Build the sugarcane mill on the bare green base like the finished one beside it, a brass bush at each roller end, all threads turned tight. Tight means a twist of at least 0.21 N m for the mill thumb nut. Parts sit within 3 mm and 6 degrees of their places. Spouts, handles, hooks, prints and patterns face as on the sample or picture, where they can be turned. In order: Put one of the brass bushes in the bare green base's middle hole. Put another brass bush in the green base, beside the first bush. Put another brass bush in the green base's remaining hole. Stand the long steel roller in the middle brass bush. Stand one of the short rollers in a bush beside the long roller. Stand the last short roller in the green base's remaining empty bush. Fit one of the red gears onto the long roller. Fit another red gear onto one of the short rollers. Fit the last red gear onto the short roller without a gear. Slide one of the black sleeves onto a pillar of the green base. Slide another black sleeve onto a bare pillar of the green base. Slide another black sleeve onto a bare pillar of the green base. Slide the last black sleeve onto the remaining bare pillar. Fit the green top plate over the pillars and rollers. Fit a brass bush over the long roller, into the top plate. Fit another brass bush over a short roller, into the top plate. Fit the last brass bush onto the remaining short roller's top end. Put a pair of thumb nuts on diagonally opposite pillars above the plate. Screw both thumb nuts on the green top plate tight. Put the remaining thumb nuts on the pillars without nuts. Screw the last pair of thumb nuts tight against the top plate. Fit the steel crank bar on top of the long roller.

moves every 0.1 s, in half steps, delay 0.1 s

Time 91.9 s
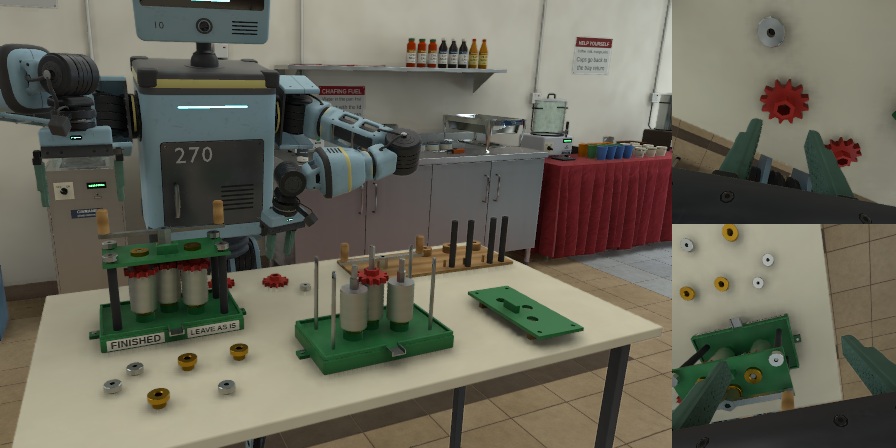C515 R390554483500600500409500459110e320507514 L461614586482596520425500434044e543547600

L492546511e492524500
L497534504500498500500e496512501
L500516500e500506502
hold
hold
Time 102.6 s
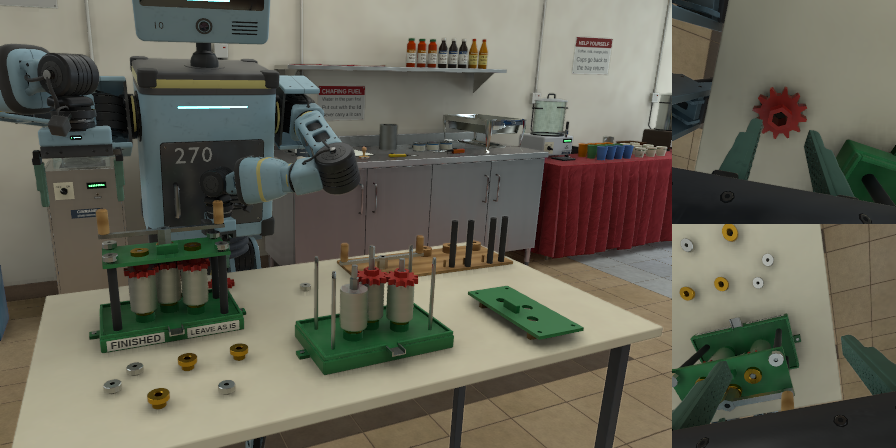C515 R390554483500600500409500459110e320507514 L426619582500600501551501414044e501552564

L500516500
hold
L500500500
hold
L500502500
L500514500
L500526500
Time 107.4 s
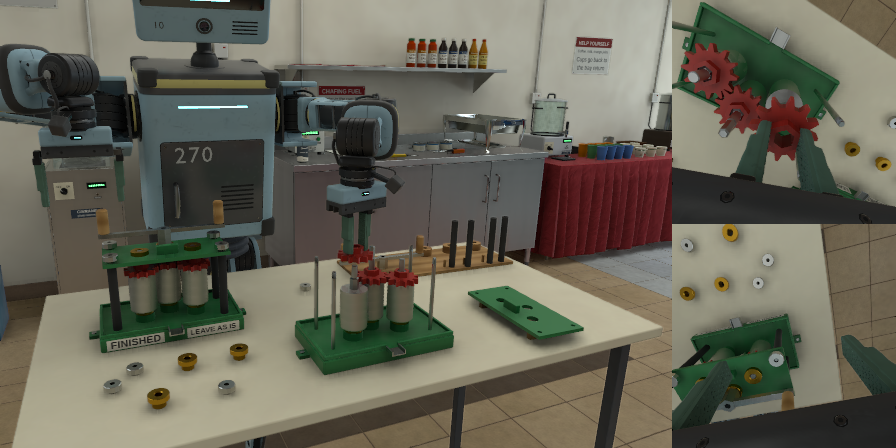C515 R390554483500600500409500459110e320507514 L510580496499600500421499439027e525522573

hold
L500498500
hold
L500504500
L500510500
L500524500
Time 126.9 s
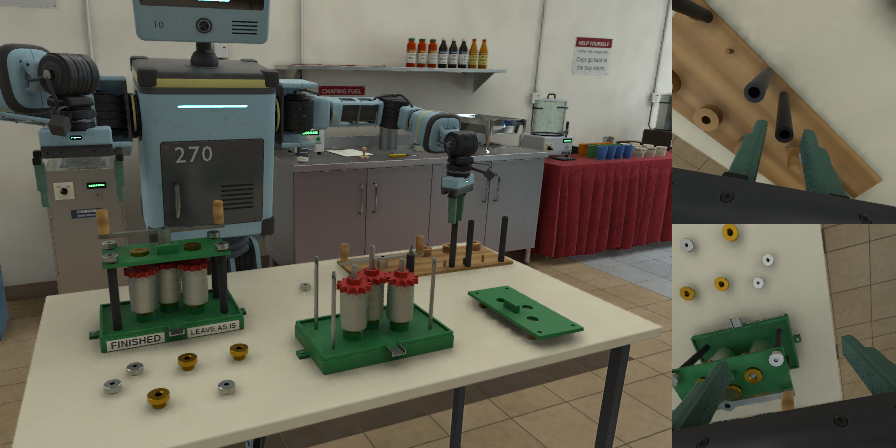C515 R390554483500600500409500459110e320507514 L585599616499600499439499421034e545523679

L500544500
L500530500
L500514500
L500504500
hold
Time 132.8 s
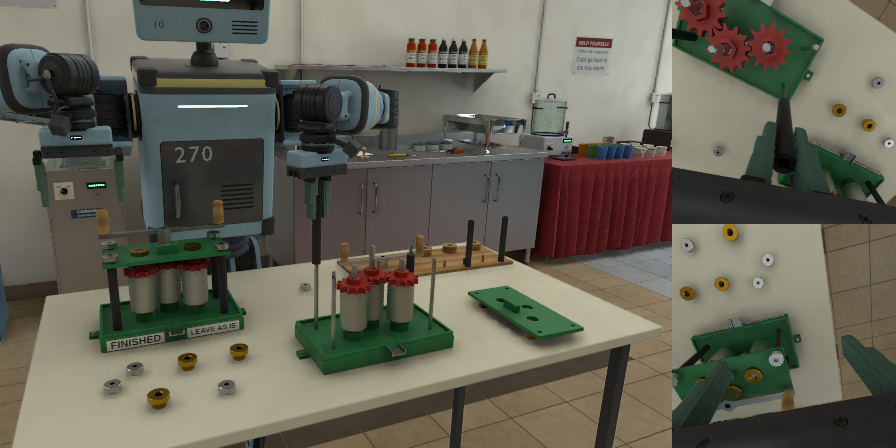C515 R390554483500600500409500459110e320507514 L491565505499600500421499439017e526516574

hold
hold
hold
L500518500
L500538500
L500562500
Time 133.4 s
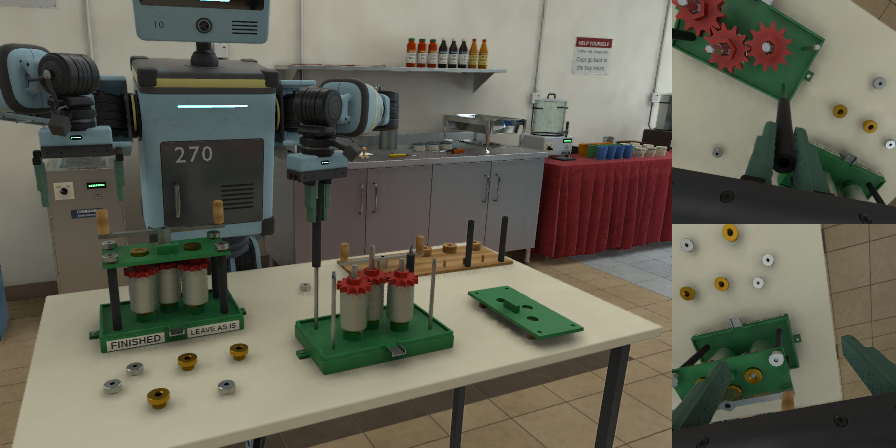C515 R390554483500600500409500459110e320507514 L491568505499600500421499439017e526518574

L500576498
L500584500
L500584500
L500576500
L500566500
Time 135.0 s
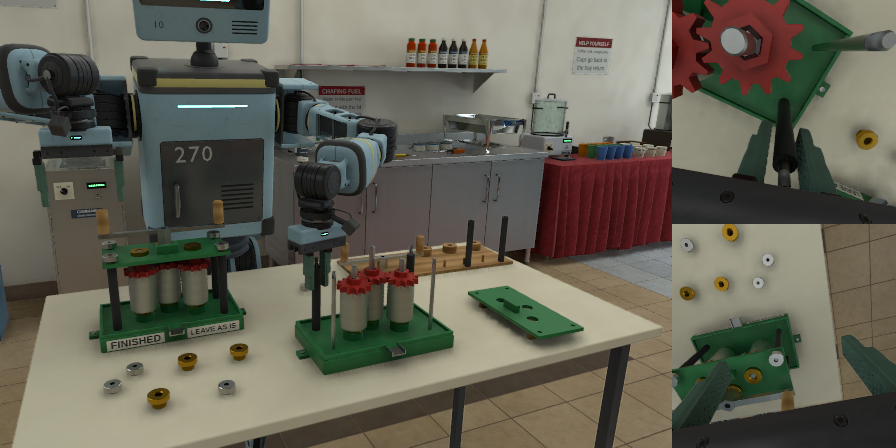C515 R390554483500600500409500459110e320507514 L491601505499600500421499439029e525534574

L500488500
L500470500
L500446500
L502422502500498500500
L510410510500496500500
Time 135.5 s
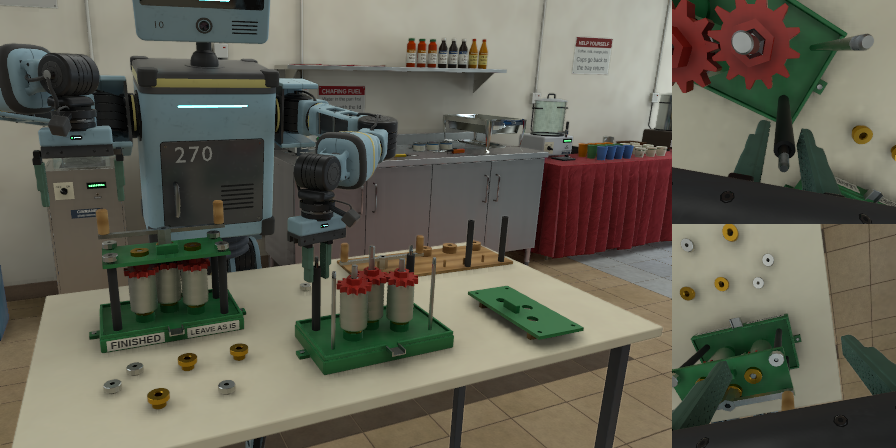C515 R390554483500600500409500459110e320507514 L491592505499600499421499439029e526529575

L525410526502492500500
L545422542502490500500e543454539
L560438555500488500500
L568458565500486500500
L572468568500486500500
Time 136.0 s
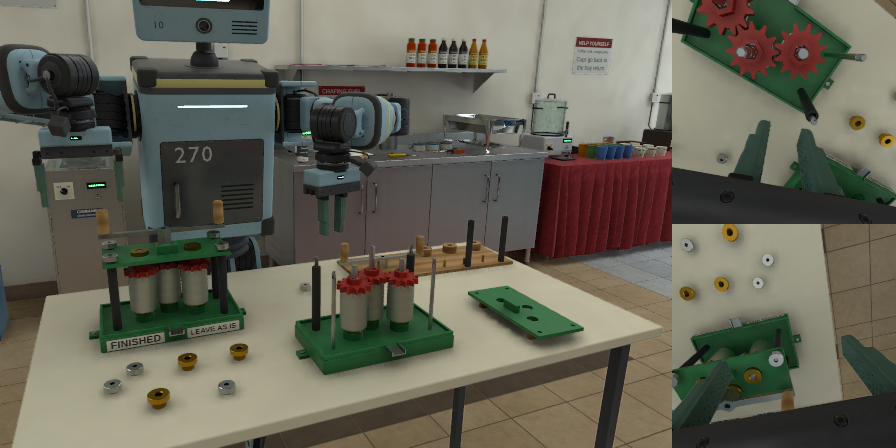C515 R390554483500600500409500459110e320507514 L502572515499600499427499432029e539519587

L573478570502486500505
L575484571502486500500
L577492571502486500500
L577496573500486500500
L575500572500488500500
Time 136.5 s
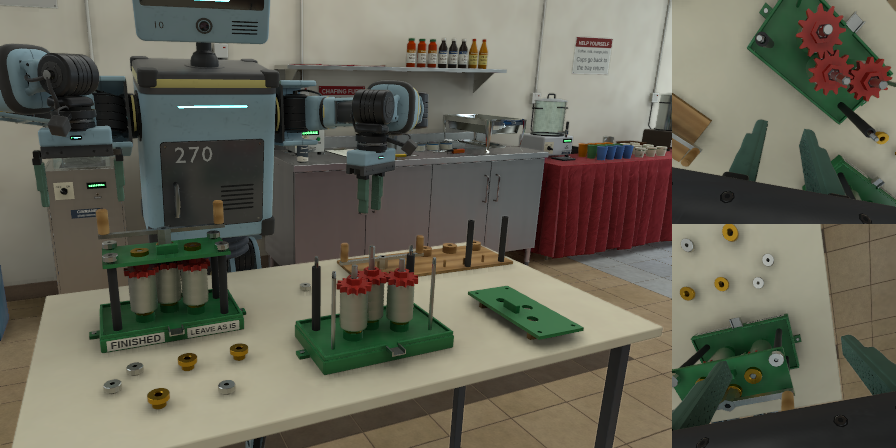C515 R390554483500600500409500459110e320507514 L523567535499600500437499423034e551518610

L575502572502488498500
L575504571502486498500e518500583
L575504571500486500500e513500584
L577506573500486500500e509504584
L577510573500486500500
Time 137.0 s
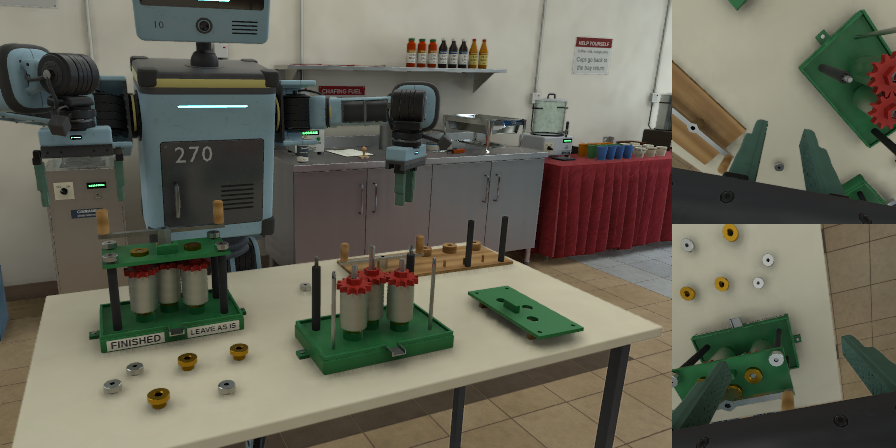C515 R390554483500600500409500459110e320507514 L543568554499600499447499415034e556519633

L577510571500486500500
L577510571500486500500
L575512571502486498500
L575512571502486498500
L575514571500486500500
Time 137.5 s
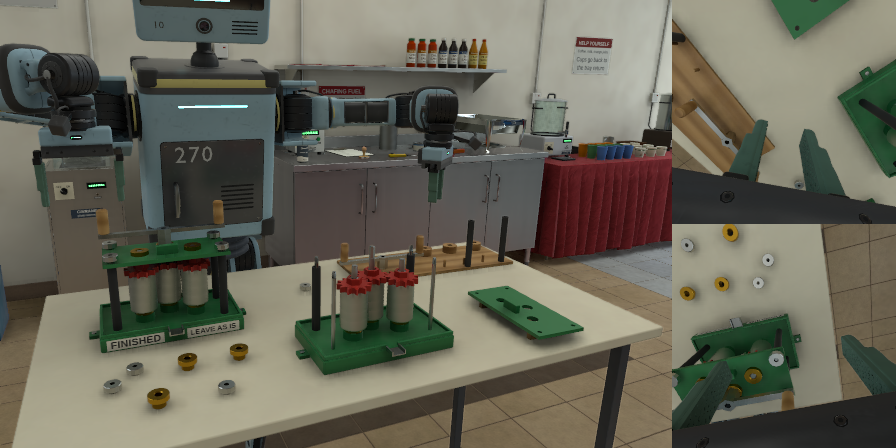C515 R390554483500600500409500459110e320507514 L565571574499600500459499409034e555522652

L575514571500486500500
L577514573500486500500
L575514571500486500500
L575516572500486498500
L575516571500486498500
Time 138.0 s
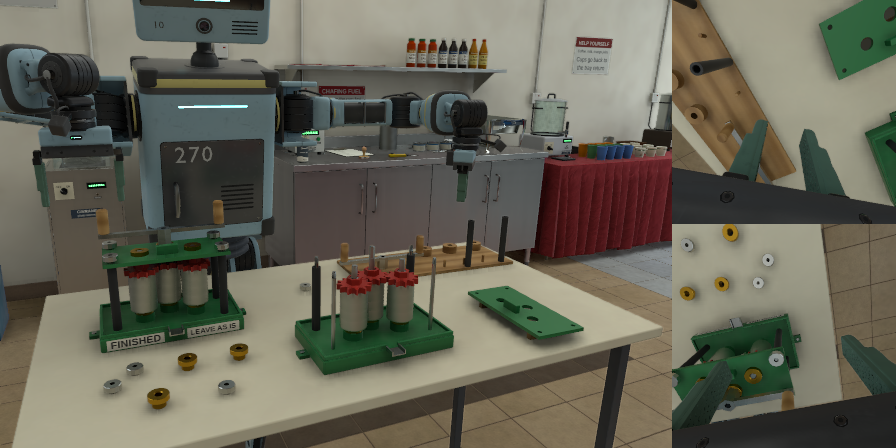C515 R390554483500600500409500459110e320507514 L586575593499600499471499404034e552523664

L577516571500486500500
L575518571500486500500
L573520570500486498500
L573522570500486498500
L573526570500486498500
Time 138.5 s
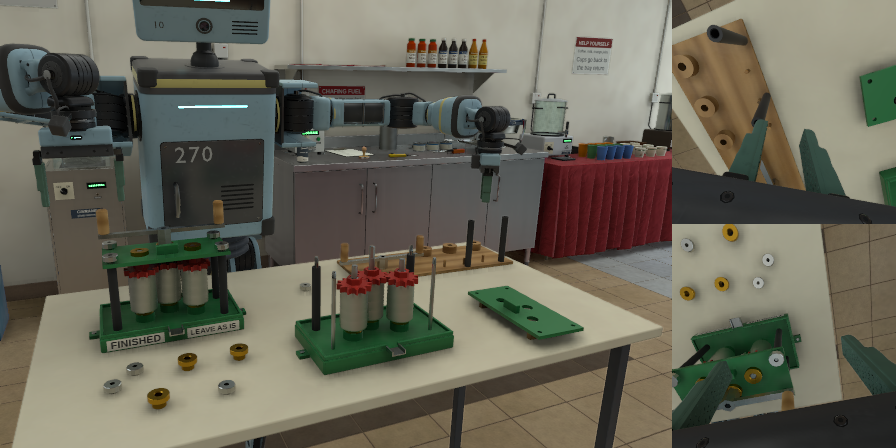C515 R390554483500600500409500459110e320507514 L607580612500600499484499401034e551523666

L572528566502488498500
L564530558502488500500
L550534547500490500500
L535534530500494498500
L518530514500496498500
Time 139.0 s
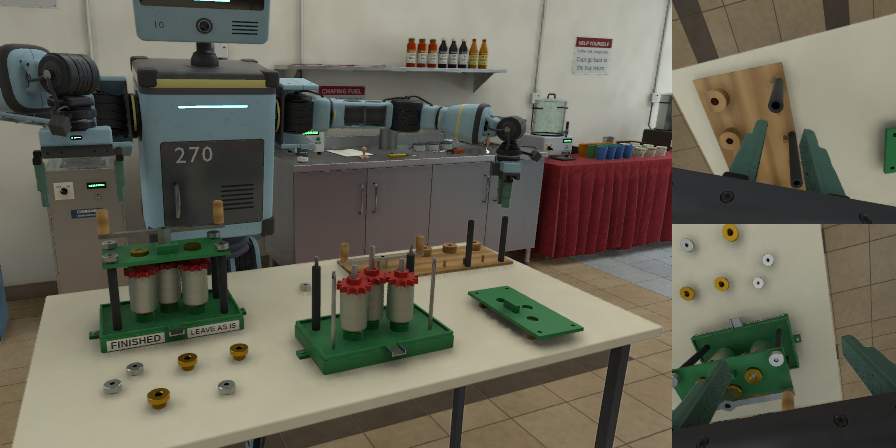C515 R390554483500600500409500459110e320507514 L624588628500600499495499400034e553525658

L505522505
hold
L500502500
hold
hold
L500518498500504500500
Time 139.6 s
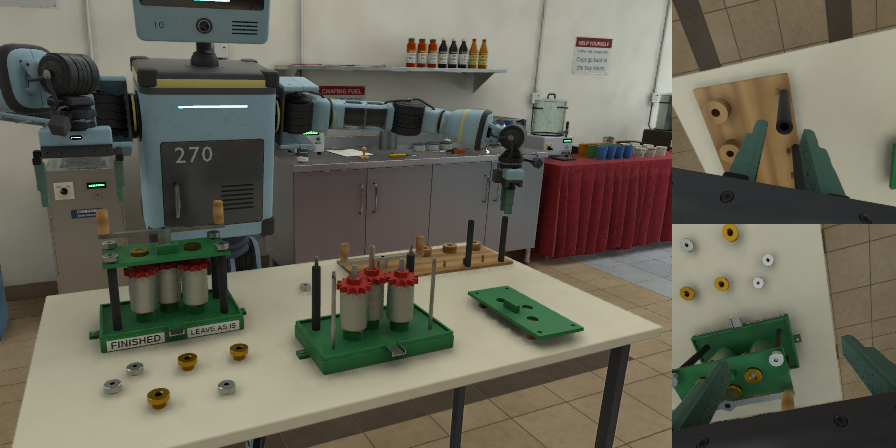C515 R390554483500600500409500459110e320507514 L625592629500600499496499400034e554526657

L500538498500506500500
L500552500500508500500
L502554500500510500500
L500544500500508500500
L500528500500504500500
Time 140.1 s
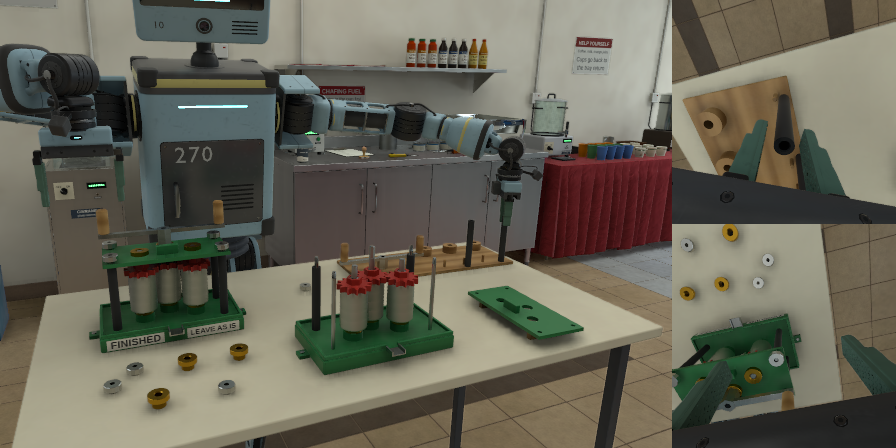C515 R390554483500600500409500459110e320507514 L626603629500600499489499401034e554530653

L500514500
hold
hold
L500500500500500500466
hold
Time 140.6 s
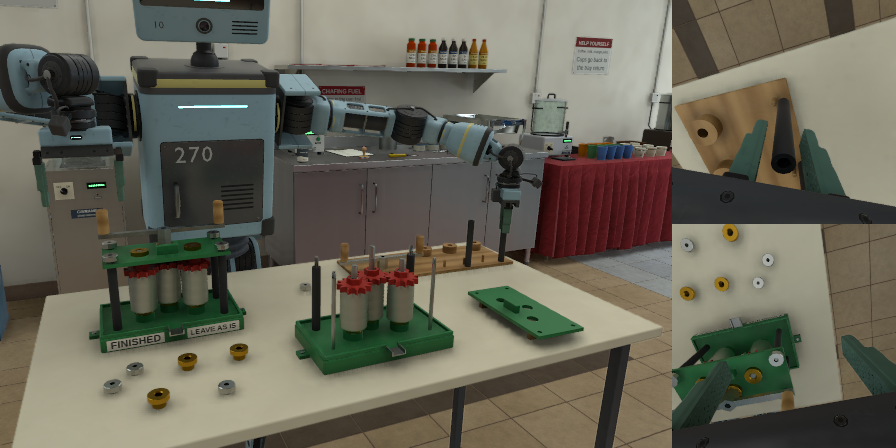C515 R390554483500600500409500459110e320507514 L626606629500600499488499401033e554531652

hold
hold
hold
hold
L500480500
L498458498
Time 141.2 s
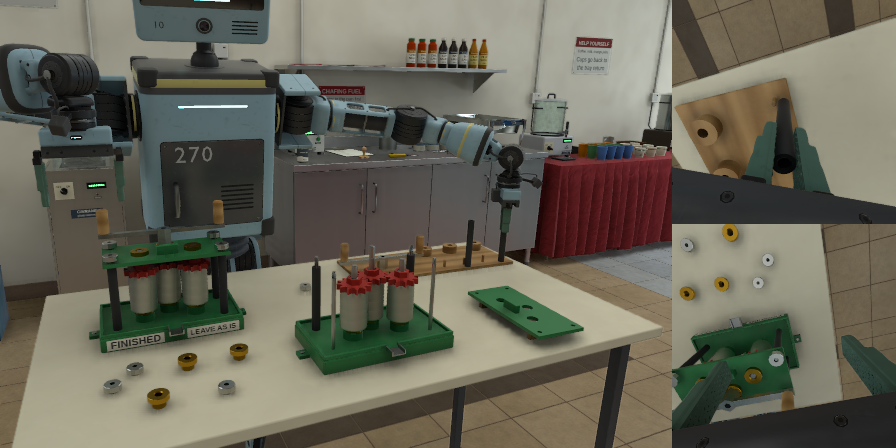C515 R390554483500600500409500459110e320507514 L626605629500600499488499401017e554530653

L491442486
L480434467
L466436444
L456448426
L452454417
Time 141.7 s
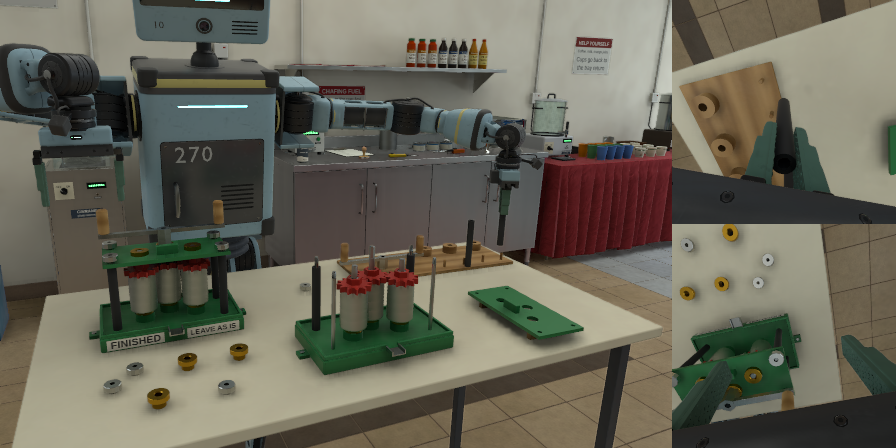C515 R390554483500600500409500459110e320507514 L619588618500600499488499401017e553525659

L450458416
L448460414
L448464414
L448466414500502500500
L449466412
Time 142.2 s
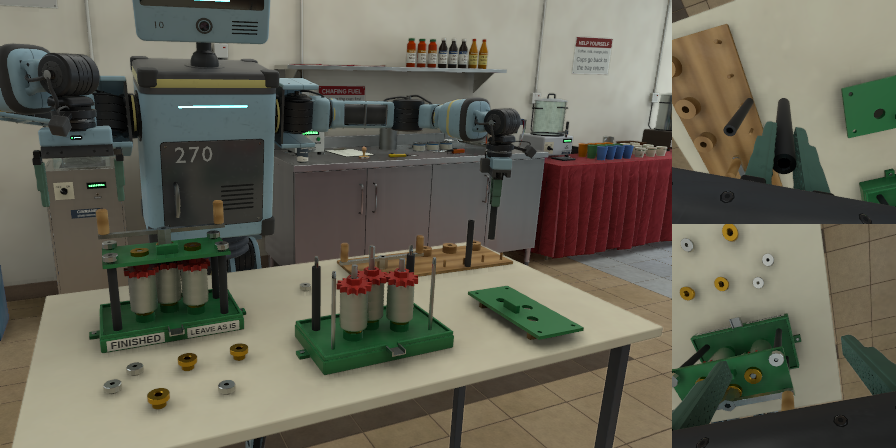C515 R390554483500600500409500459110e320507514 L604578595500600500488500401017e554524654

L449466412
L449468412e506490450
L448470414e505488448
L449468412e504490442
L449472412
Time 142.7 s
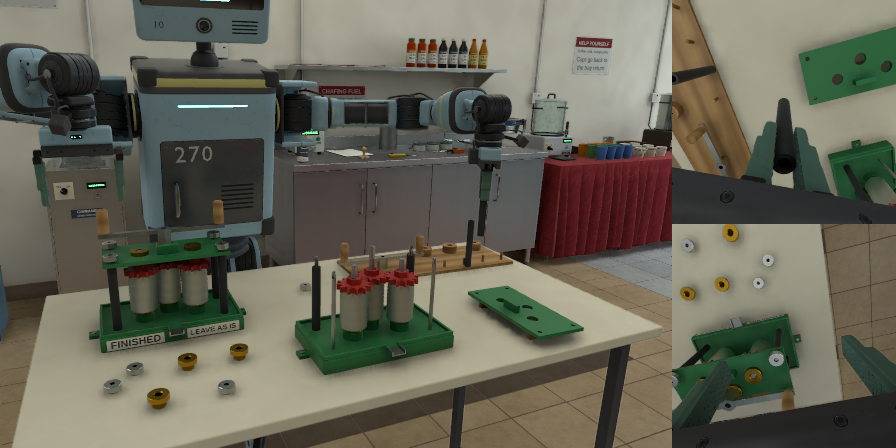C515 R390554483500600500409500459110e320507514 L590569571500600500487500401017e556522640

L449472412
L447470412
L447472412
L449472412
L449474412
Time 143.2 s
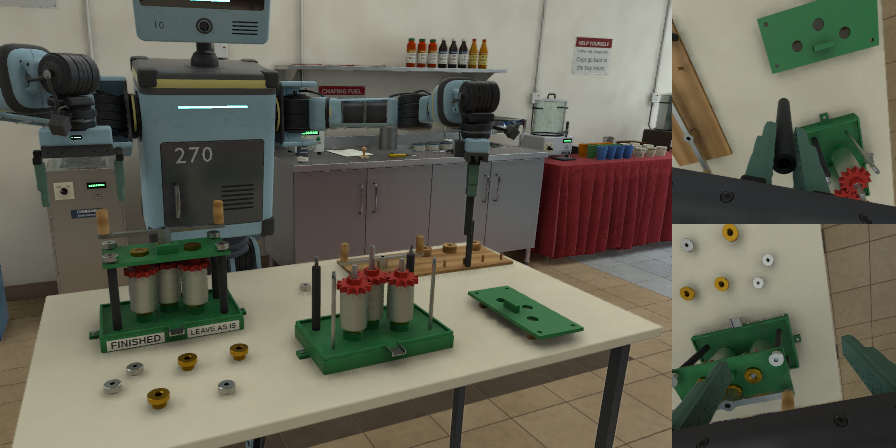C515 R390554483500600500409500459110e320507514 L575561547500600500487500401017e554520620

L447474412
L447476412
L447478412
L447482410
L449486412
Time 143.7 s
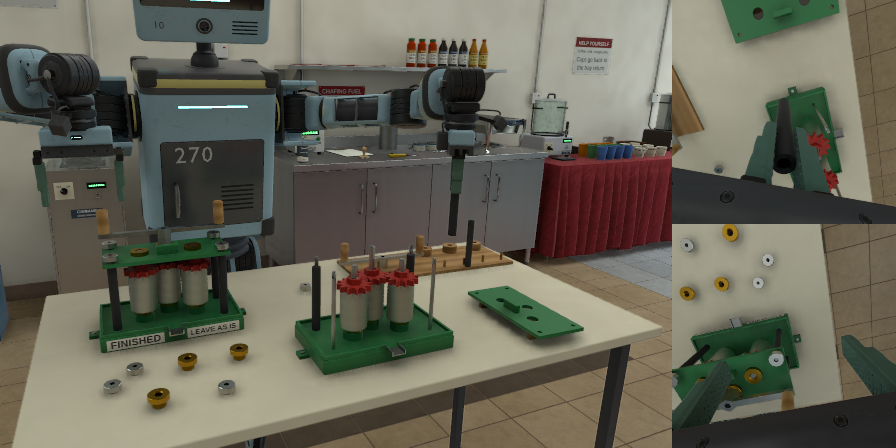C515 R390554483500600500409500459110e320507514 L560554522500600500488500401017e544516596

L450492416
L459504430
L468516447
L484526470
L496528491
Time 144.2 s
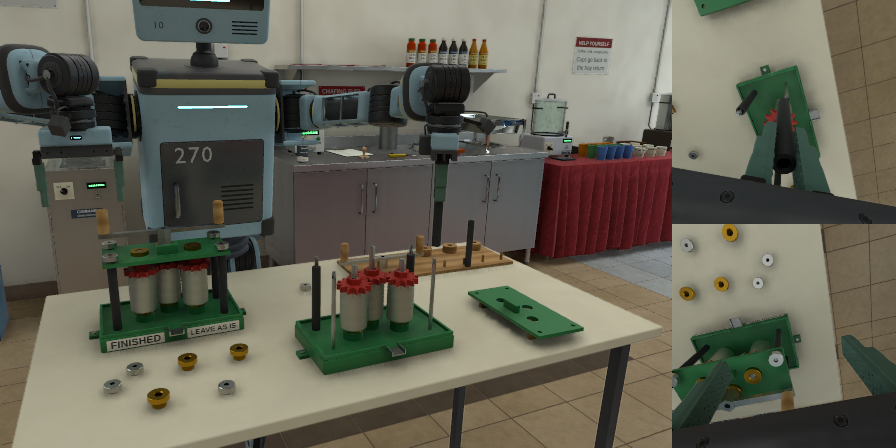C515 R390554483500600500409500459110e320507514 L550556505500600500487500401017e532515579

L502516500
L502504502
hold
hold
L498506498500500502500
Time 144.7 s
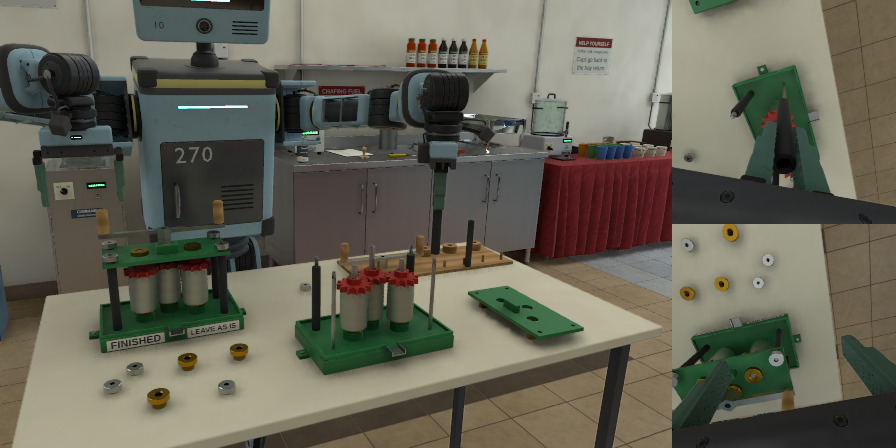C515 R390554483500600500409500459110e320507514 L550559505500600499487500401017e532516580

L498512498
L500514500
L500512502
L500512500
L500514500
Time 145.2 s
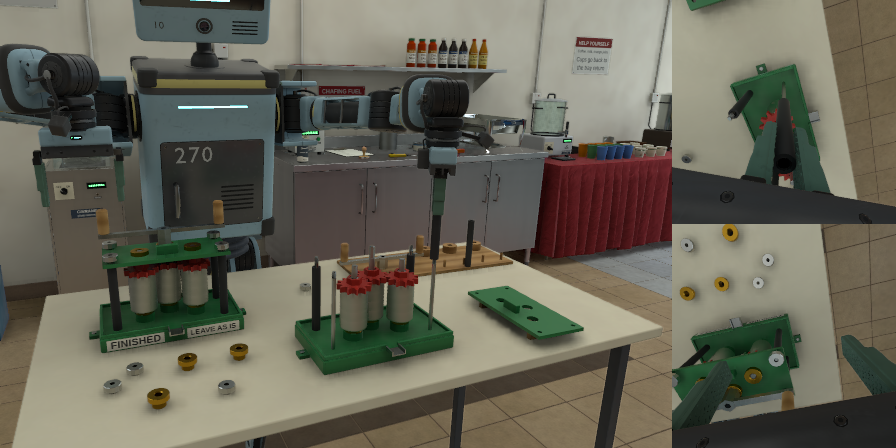C515 R390554483500600500409500459110e320507514 L550562505500600499487499401017e533518580

L500514500
L500514500
L500512500
L500510500
hold
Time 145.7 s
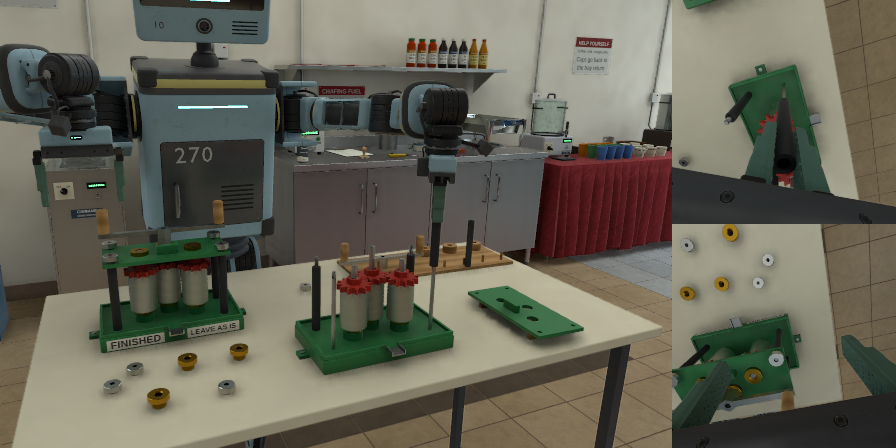C515 R390554483500600500409500459110e320507514 L550566505500600499487499401017e533520580

hold
hold
L500516500
L500538500
L500564500
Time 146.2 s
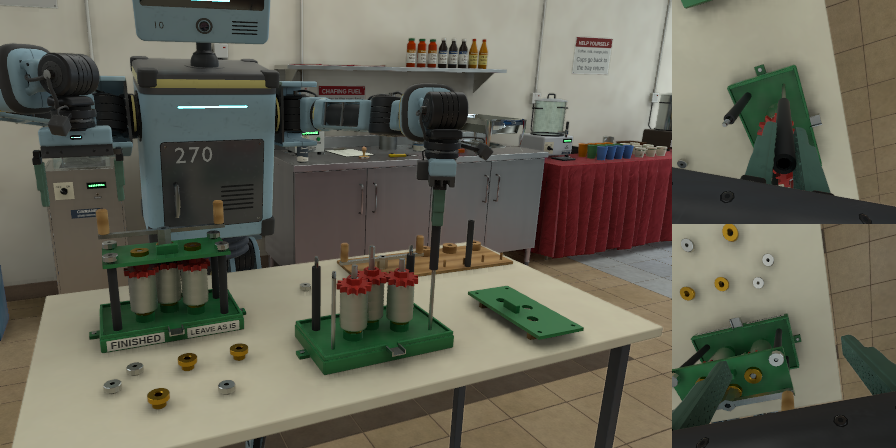C515 R390554483500600500409500459110e320507514 L550570505500600499487499401017e533522581

L500578500
L500584500
L500584500
L500578500
L500568500
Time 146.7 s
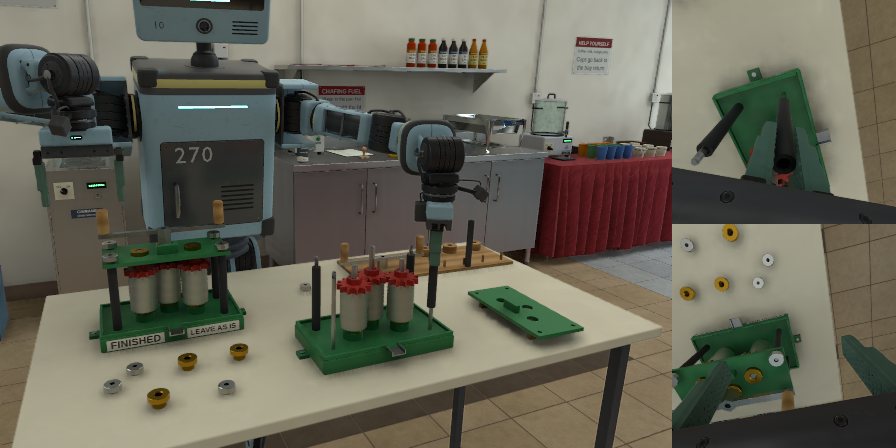C515 R390554483500600500409500459110e320507514 L550592505499600499488499401017e533532581

L500550500
L500536500
L500522498
L500512500
L500504500
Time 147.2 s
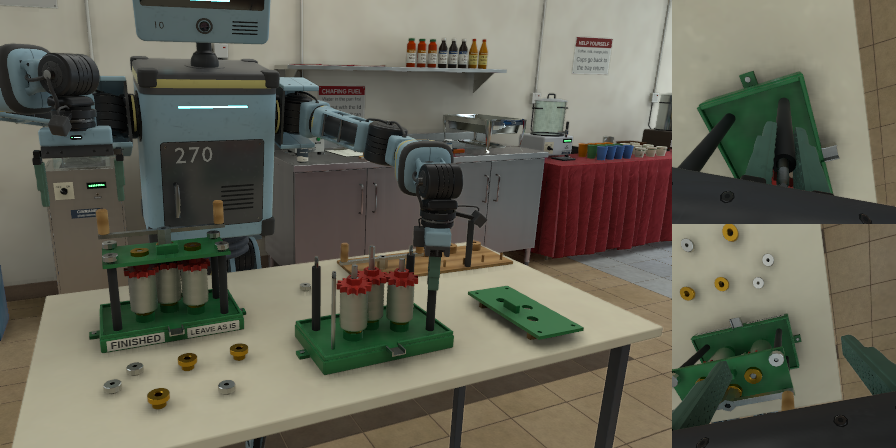C515 R390554483500600500409500459110e320507514 L550601505499600499488499401017e531537580

hold
hold
L500502500500500500512
hold
hold
hold
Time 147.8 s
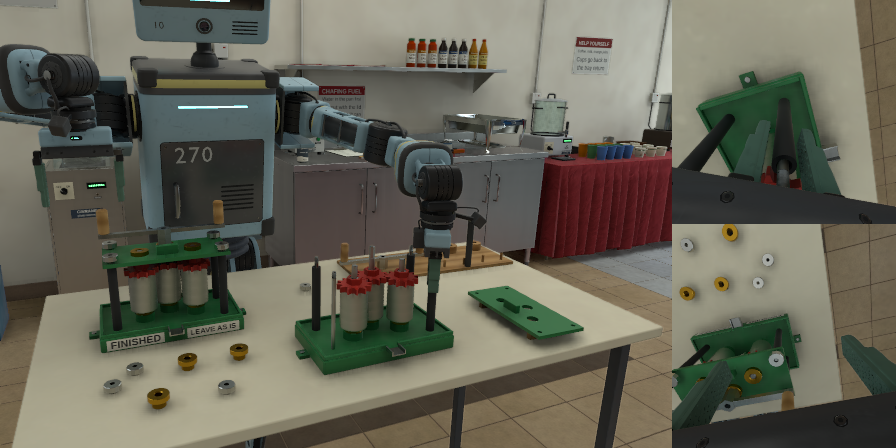C515 R390554483500600500409500459110e320507514 L550601505499600499487499401029e531537580

L500488500
L500470500
L500446500
L500424502
L504410511500500502500
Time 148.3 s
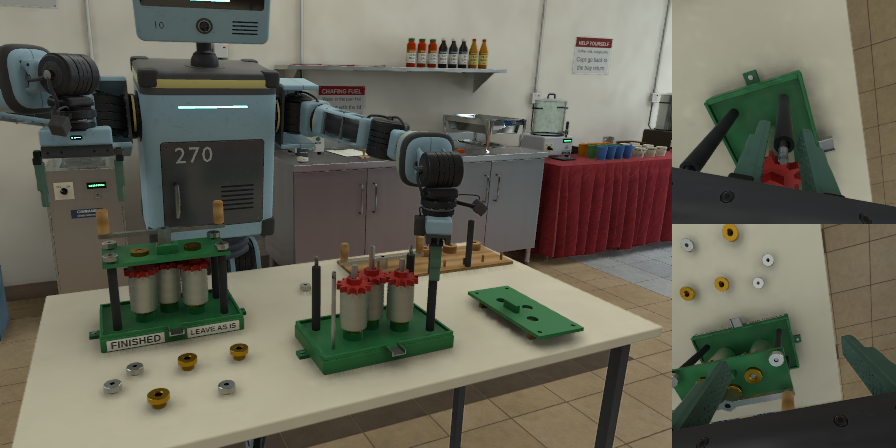C515 R390554483500600500409500459110e320507514 L550590505499600499487499401029e533532581

L511406527501500504500
L519414547501500504500
L525432566501500506500
L534452584501500506505
L538468592501500506500
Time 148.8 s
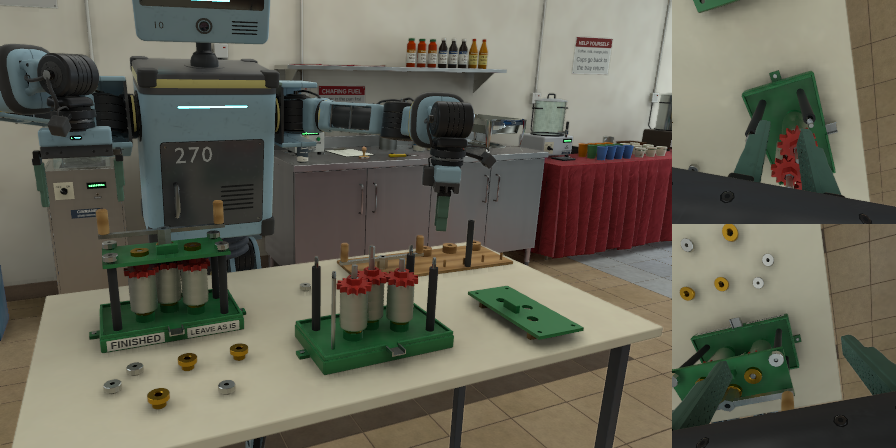C515 R390554483500600500409500459110e320507514 L556569520495600499488499401034e545523596

L538482595501500506500
L538492595503500507500e535494589
L537500597503500507500
L538504595501500506500
L540510596501500506500
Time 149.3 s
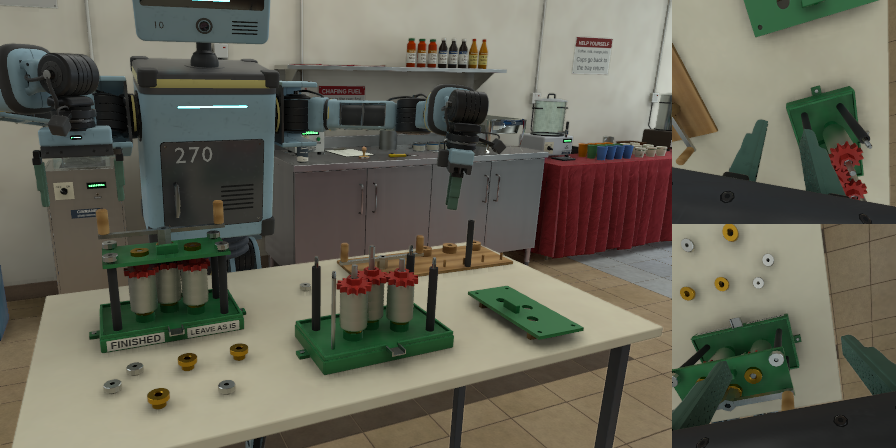C515 R390554483500600500409500459110e320507514 L567567546490599500488499401034e554523621

L539512598503500507500
L539514598503500507500
L538518595501500506500
L538520594501500506500
L538520595501500506500
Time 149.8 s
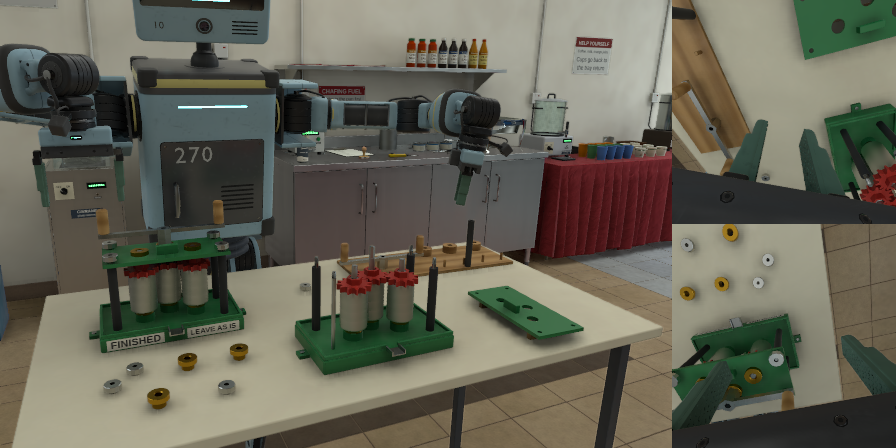C515 R390554483500600500409500459110e320507514 L577572573484599501488499401034e556524643

L540520596501500506500
L540522596501500506500
L538524594503500507500
L538526594503500505500
L538530592501500504500
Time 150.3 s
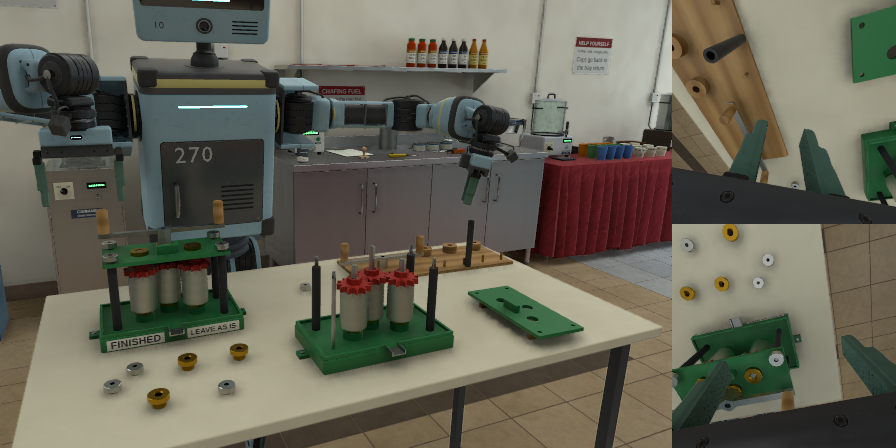C515 R390554483500600500409500459110e320507514 L588578598478598502488499401034e553524659

L535534589501500506500
L529538577
L524540560501500504500
L516538540
L509534518
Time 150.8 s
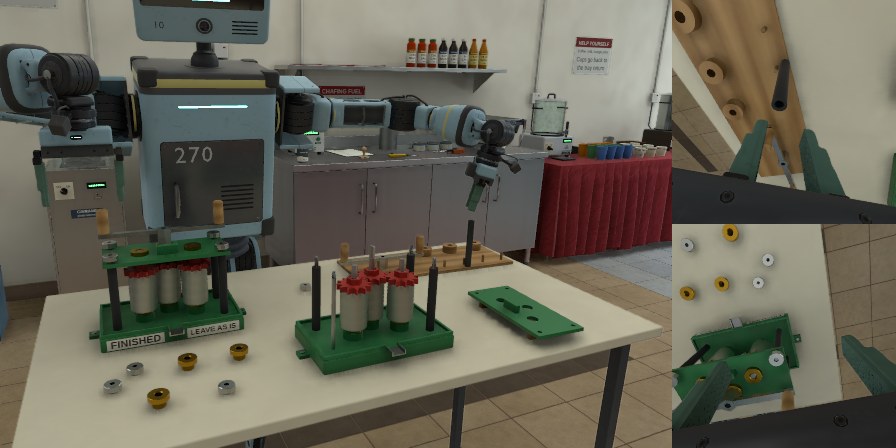C515 R390554483500600500409500459110e320507514 L596588617474597502488499401034e551524665

L503522505
L500510500
hold
hold
hold
L500518498
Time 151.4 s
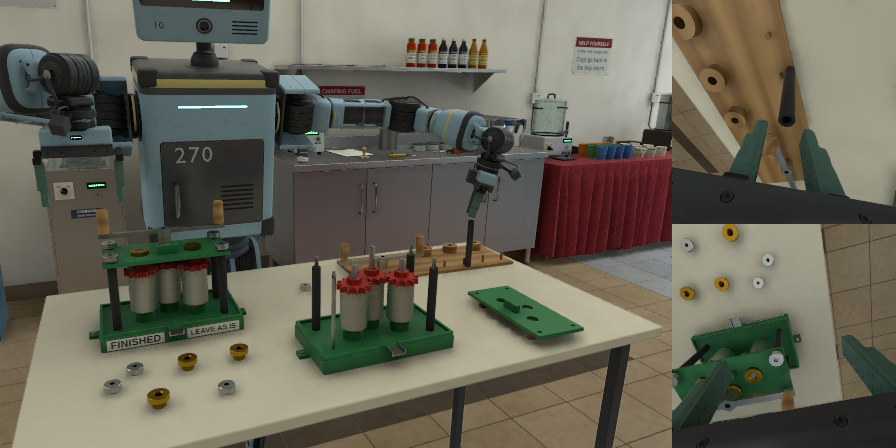C515 R390554483500600500409500459110e320507514 L596591618474597503488499401034e551525665

L500536498500498500500
L500550498
L500554500
L500544500
L500528500
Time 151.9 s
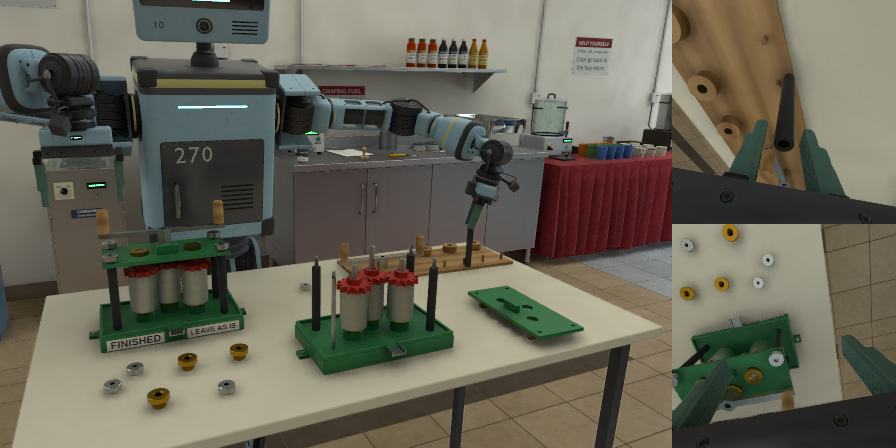C515 R390554483500600500409500459110e320507514 L596603618474596502489499401034e552527662

L500514500
hold
hold
L500498500500498500466
hold
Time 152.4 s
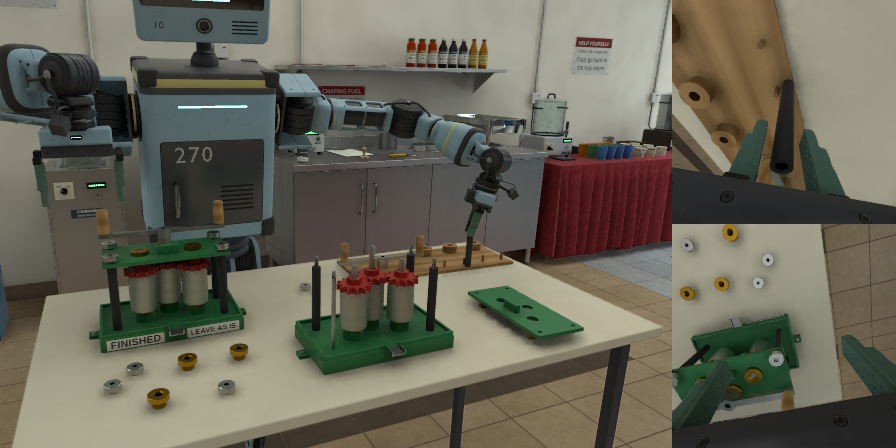C515 R390554483500600500409500459110e320507514 L596605617474597502489499401034e552527661

hold
hold
hold
hold
L500480500
L498460498
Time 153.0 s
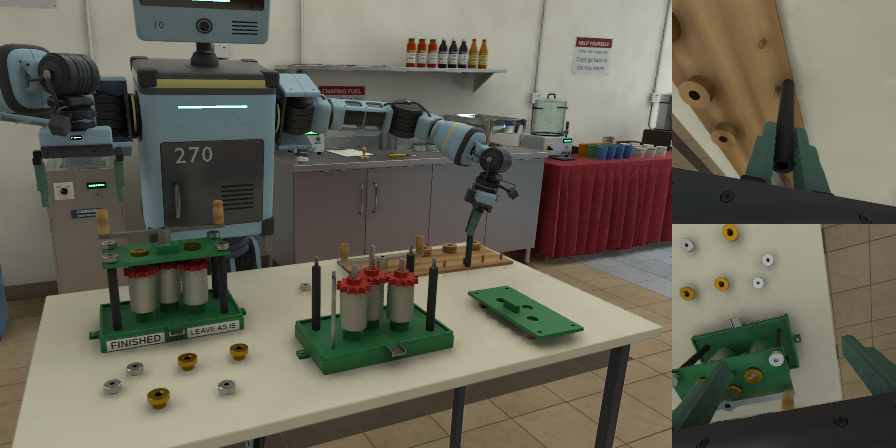C515 R390554483500600500409500459110e320507514 L596604617474597502490499401017e552527662

L489442485
L476434469500496500500
L460438445500494500500
L449446430500492500500
L444454423500492502500
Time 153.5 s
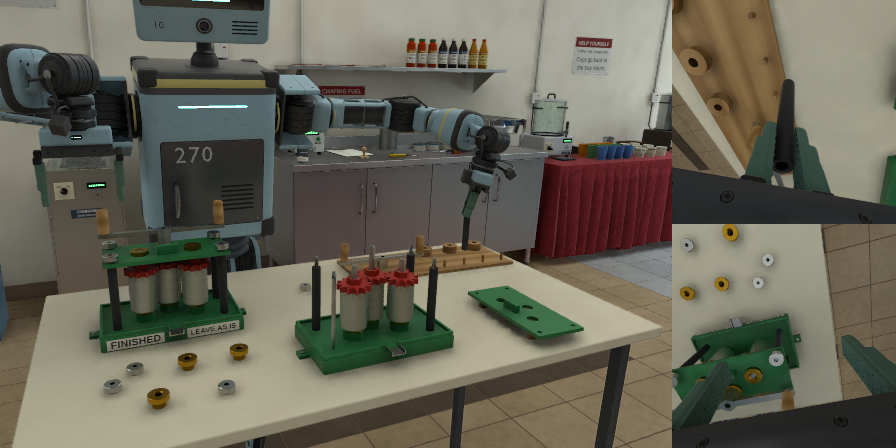C515 R390554483500600500409500459110e320507514 L588588607475597501494499400017e552524664

L445456421500492502500
L443460419500492502500
L441462417500490500500
L441464417500490500500e510496459
L441464419500492502500
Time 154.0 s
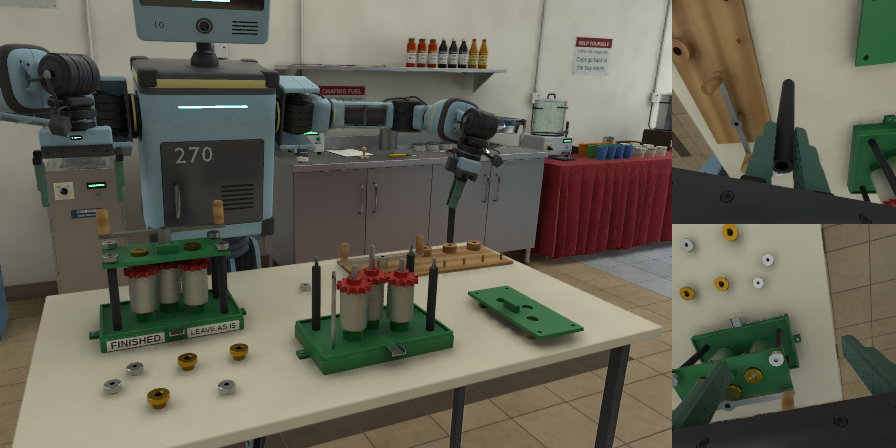C515 R390554483500600500409500459110e320507514 L572577585474597499502500400017e554525656

L441462419498492502500
L441466419500492500500
L441466417500490500500
L441468419500490500500
L441468419500492500500
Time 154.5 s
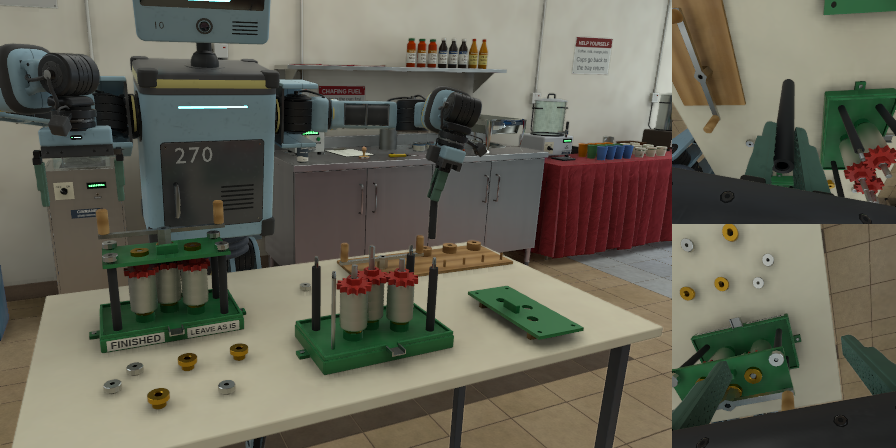C515 R390554483500600500409500459110e320507514 L555567562474597497511500401017e556524639

L441468417498492500500
L440470416498492500500e493486425
L440470416500492500500
L440468416500490500500
L440472416500490502500
